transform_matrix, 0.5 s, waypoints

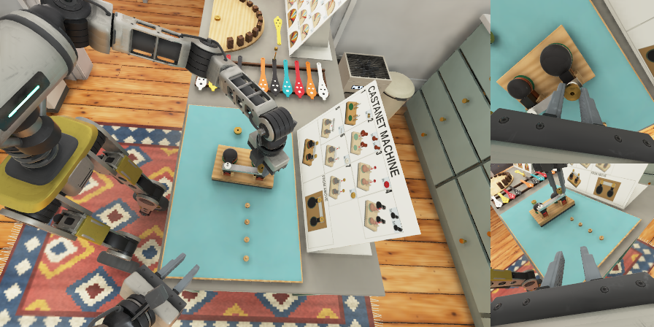R 446 -147 152, 28 77 -57, 94 -34 0, 29. L 538 163 99, 0 1 -100, 78 -63 -1, 25. Base. Camera 538 -186 745, -7 47 -88, 95 29 8
right matrix: 0.196 0.939 0.281 0.446 0.539 -0.343 0.770 -0.147 0.819 0.000 -0.573 0.152; gripper: 0.029
left matrix: 0.631 0.776 -0.003 0.538 0.776 -0.631 0.006 0.163 0.002 -0.006 -1.000 0.099; gripper: 0.025
base: 0.000 0.000 0.000

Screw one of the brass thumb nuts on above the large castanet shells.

right matrix: 0.197 0.939 0.281 0.446 0.539 -0.343 0.770 -0.147 0.819 0.000 -0.573 0.151
left matrix: 0.972 -0.235 0.002 0.539 -0.235 -0.972 0.006 0.164 0.001 -0.006 -1.000 0.098; gripper: 0.017
